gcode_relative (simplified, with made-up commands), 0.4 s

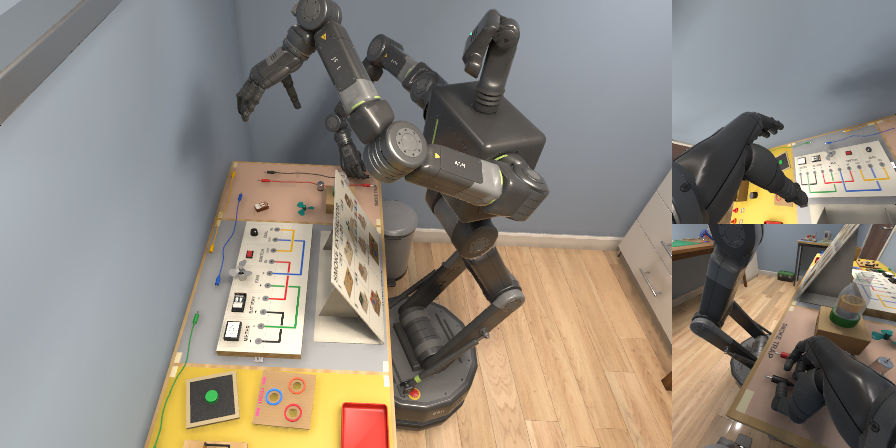R 103 -438 15, -50 17 -85, 32 95 0, 9, tips 18 29 107, 18 64 108, 6 43 74, -10 40 66, -22 39 59. L 500 -60 577, 0 0 -100, -100 0 0, 96, tips 15 12 123, 21 -106 124, 4 -106 125, -13 -107 122, -28 -104 102. Base. Camera 639 839 1118, -23 -67 -70, -96 29 4

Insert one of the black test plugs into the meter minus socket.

T1 G91 G1 X-0.9 Y0.2 Z-14.2 A0.0 B0.0 C0.0 S9.2
